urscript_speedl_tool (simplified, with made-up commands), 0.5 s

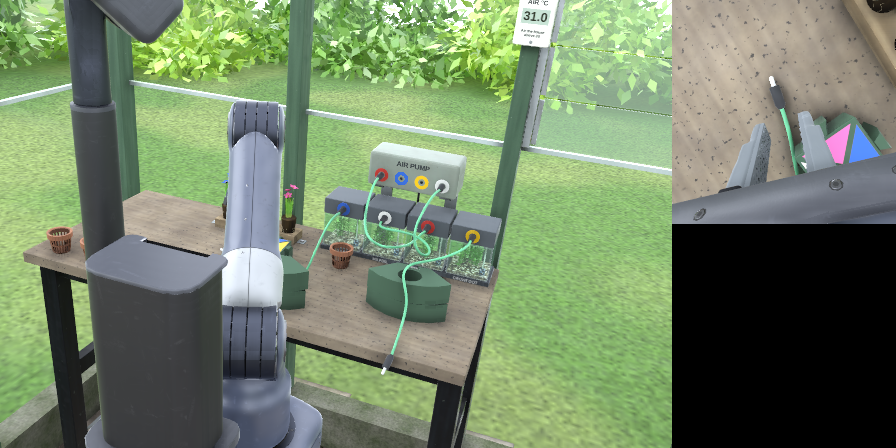R -191 658 1426, -23 95 19, 61 -1 79, 29. Base. Camera 746, 3 41 91, 100 -7 0

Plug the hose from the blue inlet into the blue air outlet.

speedl(in_tool([0.014, -0.015, 0.020, 0.02, 0.00, -0.09]), a=5)
rq_move(187)
set_base([0.000, 0.000, 0.000])
